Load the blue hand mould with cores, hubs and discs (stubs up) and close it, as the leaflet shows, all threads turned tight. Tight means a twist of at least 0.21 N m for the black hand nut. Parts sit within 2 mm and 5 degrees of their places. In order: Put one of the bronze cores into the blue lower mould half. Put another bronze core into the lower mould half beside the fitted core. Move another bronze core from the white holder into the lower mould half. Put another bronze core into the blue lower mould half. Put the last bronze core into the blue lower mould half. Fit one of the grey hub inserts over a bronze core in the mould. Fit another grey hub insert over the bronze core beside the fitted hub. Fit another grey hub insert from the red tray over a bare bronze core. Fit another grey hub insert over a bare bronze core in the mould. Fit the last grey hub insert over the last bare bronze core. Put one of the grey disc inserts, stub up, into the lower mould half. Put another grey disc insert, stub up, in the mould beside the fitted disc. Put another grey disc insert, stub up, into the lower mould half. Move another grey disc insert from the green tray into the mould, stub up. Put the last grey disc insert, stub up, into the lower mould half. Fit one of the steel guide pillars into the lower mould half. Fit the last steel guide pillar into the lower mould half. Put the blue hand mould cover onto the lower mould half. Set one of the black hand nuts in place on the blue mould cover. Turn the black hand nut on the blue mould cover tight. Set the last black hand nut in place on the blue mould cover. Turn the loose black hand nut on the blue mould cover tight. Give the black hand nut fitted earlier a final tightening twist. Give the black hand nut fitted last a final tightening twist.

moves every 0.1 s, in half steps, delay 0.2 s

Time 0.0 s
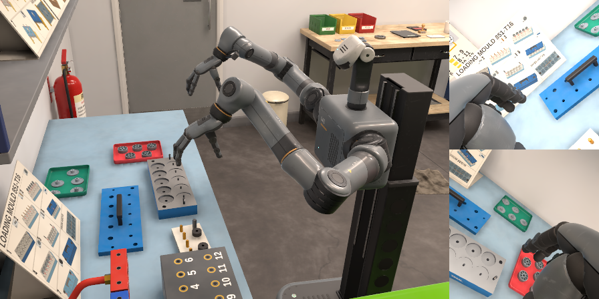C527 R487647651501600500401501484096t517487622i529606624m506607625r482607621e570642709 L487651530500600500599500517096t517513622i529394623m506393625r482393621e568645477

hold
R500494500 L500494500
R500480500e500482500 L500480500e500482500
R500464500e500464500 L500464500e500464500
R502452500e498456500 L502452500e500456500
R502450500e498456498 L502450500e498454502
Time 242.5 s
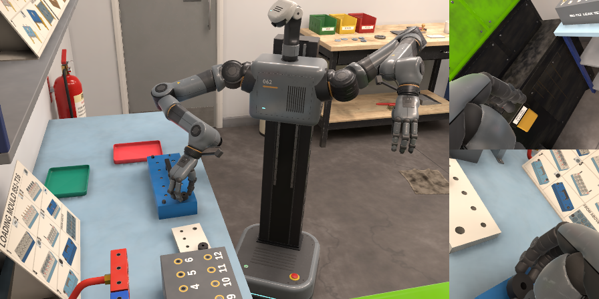C527 R472713573500600501438501421030t517523623i526570624m506569624r486542556e445659671 L639648557500600500522500598096t517513622i529394623m506393625r482393621e679599664

R500498500501404498500m500501500r500499503
R500498500501412498500e495442502
R497498501498420499500
R496498500498426499500
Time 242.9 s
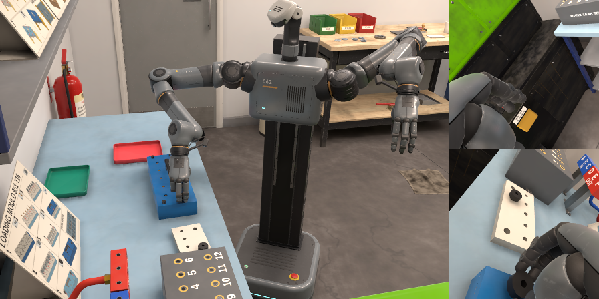C527 R472713573500600501507501400031t516523623i526570624m506571624r487541559e441646680 L639648557500600500522500598096t517513622i529394623m506393625r482393621e679599664

R498500499501426498500
R500498500502426501500
R502498501500420500500
R502500501501408498500
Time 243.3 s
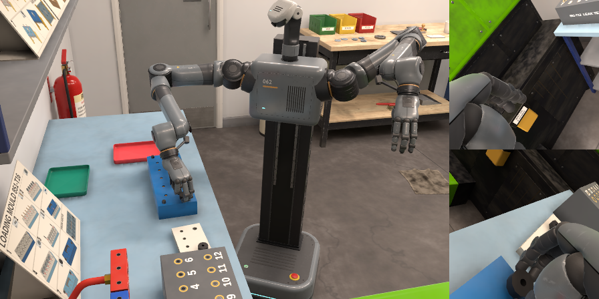C527 R471713573500600501560501420032t516523623i526571624m506571624r487541559e441640676 L639648557500600500521500598096t517513622i529394623m506393625r482393621e679599664

R502500501503400499500i500498500
R501500498502400501500
R500500500499400502500
R500500500499398502500e541506411
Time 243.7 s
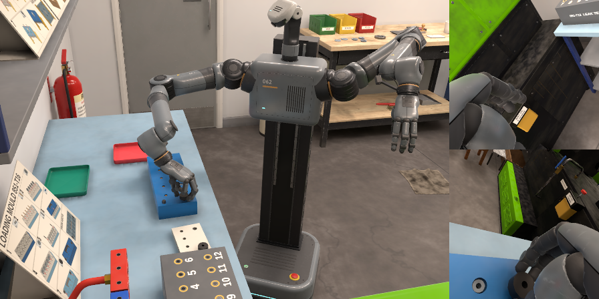C527 R472713573500600500598500478031t516523623i526570624m506571624r487541559e444648664 L639648557500600500522500598096t517513622i529394623m506393625r482393621e679599664

R500500500502422501500
R500498500502464501500i500501500r500499502
R499500502501490503500r500499504
Rr500499505
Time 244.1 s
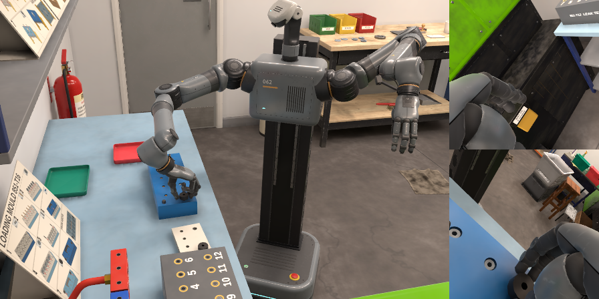C527 R472713573502600500592499540031t516523623i526570624m506571624r487541559e452651646 L639649556500600500521500598096t517513622i529394623m506393625r482393621e679599664

Rr500500505
hold
R501500498t500502500i500498500m500498500r500500502
R501500498500504500500t500505500i500496500m500496500r500500501
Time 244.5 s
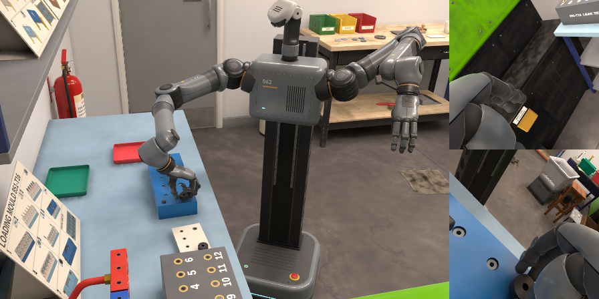C527 R472713573501600500591499541031t516523623i526571625m506571624r487540565e452651645 L639648557500600500522500598096t517513622i529394623m506393625r482393621e679599664

R501500498499506502500i500496500m500496500
R500500500499506502500t500499500i500495500m500496500
R500500500500506500500t501502500i500499500m500499500
R500500500500512500500t501507498i500497499m500497499r500500499
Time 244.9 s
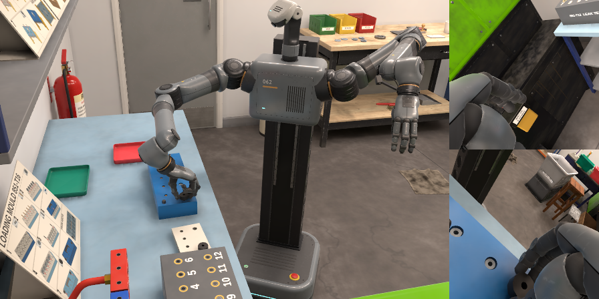C527 R472713573500600500592500539026t516525624i525568625m506568625r487540566e452651646 L639648557500600500522500598096t517513622i529394623m506393625r482393621e679599664

R498500499500524500500t502513497i500496498m500496498r500500497e488494519
R498500499498554499500t502514497i500494499m500495498
R500500500498582499500t501513497i499493499m500494498r500500497e465484570
R500500500498596499500r500500497
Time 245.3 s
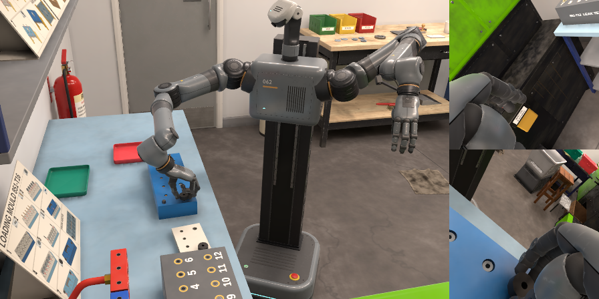C527 R472713573499600500597500524025t517527623i525568624m506567624r487540565e451650648 L639648556500600500522500598096t517513622i529394623m506393625r482393621e679599664

R500500500498598499500
R500500500498596499500r500500497
R498500499498594499500e485458563
R499500497498586499500r500501497
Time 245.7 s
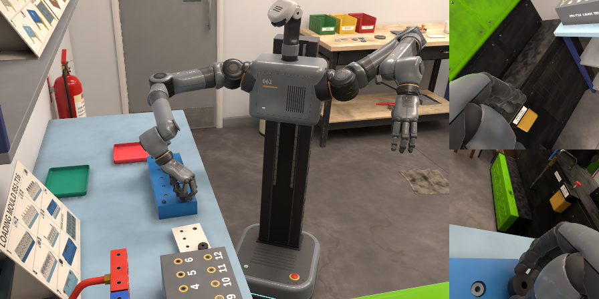C527 R472713573499600501589501454024t517527623i525568625m506568624r487540561e444646665 L639648557500600500522500598096t517513622i529394623m506393625r482393621e679599664

R499500497498576499500
R499500497498572499500
R499500497498572499500t501512497r500501498
R499500497498572499500
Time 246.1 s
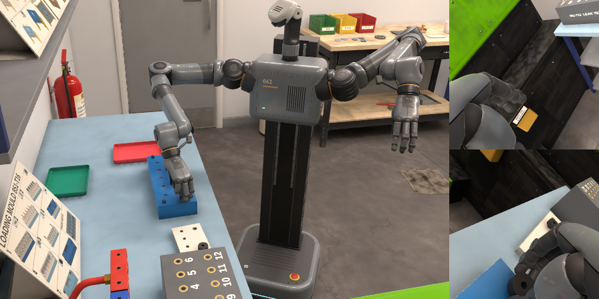C527 R472713573499600501545501410024t517527623i525568625m506567624r487541558e441639676 L639648557500600500521500598096t517513622i529394623m506393625r482393621e679599664

R501500498498578499500
R499500497498588499500
R499500497498596499500
R499500497498600499500
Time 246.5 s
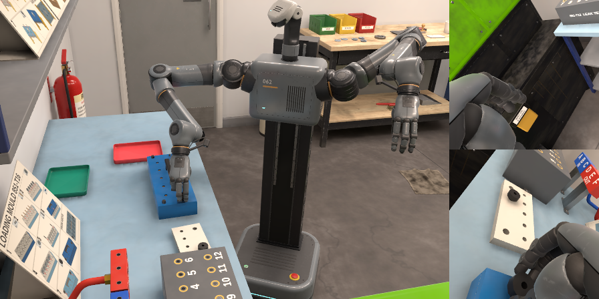C527 R472713573500600501488501401024t516527623i525567625m506567624r486542556e441642679 L639648557500600500522500598096t517513622i529394623m506393625r482393621e679599664

R499500497500600500500
R497500497500600500500
R499500497499580502500
R500500500501540503500
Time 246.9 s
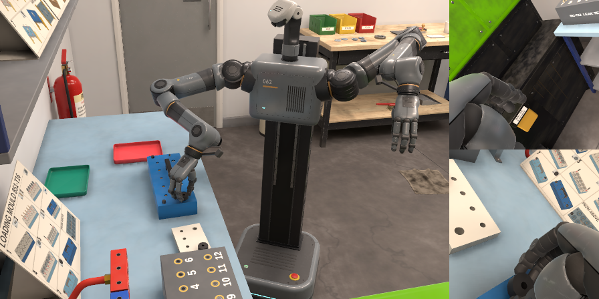C527 R472713572501600500423501436024t516526623i525567625m506567624r486542556e444655670 L639648557500600500521500598096t517513622i529394623m506393625r482393621e679599664

hold
hold
R498500499t502510498i500495499m500496499
R498500499500496500500t500504499i500498499m500499499
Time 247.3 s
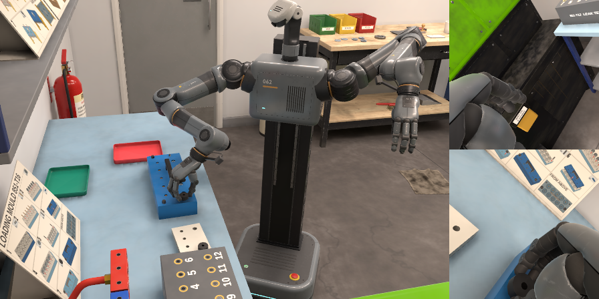C527 R472713572500600500409500459024t516526623i525567625m506567624r486542556e448661661 L639648557500600500521500598096t517513622i529394623m506393625r482393621e679599664

R498500499500490500500t500499500i500501500m500501500
R498500499500480500500t500499500m500501500
R499500502500448500500t500499500i500502500m500502500
R499500502500416500500t500499500i500503500m500503500e471448564
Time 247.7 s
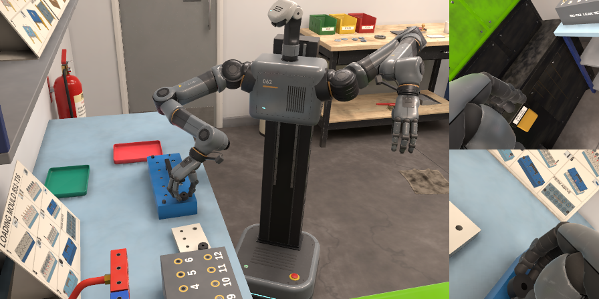C527 R472713572500600500411500454027t516524623i525567625m506568624r486542556e447660662 L639648557500600500522500598096t517513622i529394623m506393625r482393621e679599664

R499500502500402500500t500498500m500503500
R499500502502398501500i500502500m500501500
R499500502501400498500
R499500502501404498500i500501500r500499504
